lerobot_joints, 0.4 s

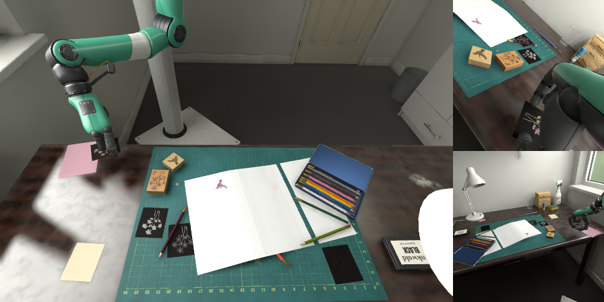R joints 84 3 99 33 -85 -61, 254 -449 809, 1 1 -100, 94 -35 1, 34, tips 22 20 141, 23 95 142, 9 55 81. Camera 824 -549 1341, -43 48 -76, 72 69 3
{"j1.pos": 83.5, "j2.pos": 3.0, "j3.pos": 99.4, "j4.pos": 33.0, "j5.pos": -84.6, "j6.pos": -60.6, "grip.pos": 29, "thumb_x.pos": 22.5, "thumb_y.pos": 20.3, "thumb_z.pos": 141.5, "index_x.pos": 23.1, "index_y.pos": 94.6, "index_z.pos": 142.3, "middle_x.pos": 8.6, "middle_y.pos": 55.4, "middle_z.pos": 80.9}

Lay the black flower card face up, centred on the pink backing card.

{"j1.pos": 90.4, "j2.pos": 7.9, "j3.pos": 92.3, "j4.pos": 31.6, "j5.pos": -80.4, "j6.pos": -58.7, "grip.pos": 16, "thumb_x.pos": 22.7, "thumb_y.pos": 23.4, "thumb_z.pos": 141.7, "index_x.pos": 23.4, "index_y.pos": 92.8, "index_z.pos": 142.4, "middle_x.pos": 8.7, "middle_y.pos": 55.5, "middle_z.pos": 80.9}
